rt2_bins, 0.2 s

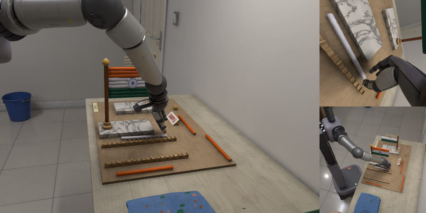R 410 -448 846, 8 -41 -91, 67 70 -26, 11, tips 12 23 104, 13 56 105, 6 36 62, -9 34 55. Base. Camera -284 -854 1257, 79 49 -37, 54 -84 6

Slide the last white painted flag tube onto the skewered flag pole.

0 128 128 118 127 128 127 221 128 128 128 128 128 128 128 128 128 128 128 128 128 128 128
